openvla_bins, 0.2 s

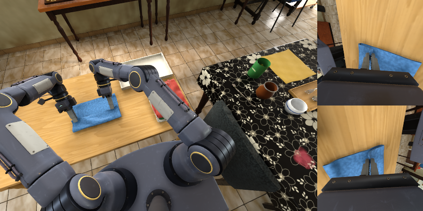R -263 5 794, 16 90 41, 27 36 -89, 4. L -445 75 756, 26 87 42, -27 -35 89, 5. Base. Camera 726, 0 -48 -88

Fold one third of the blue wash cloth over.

128 128 127 128 128 128 15 128 128 127 128 128 128 2 128 128 128
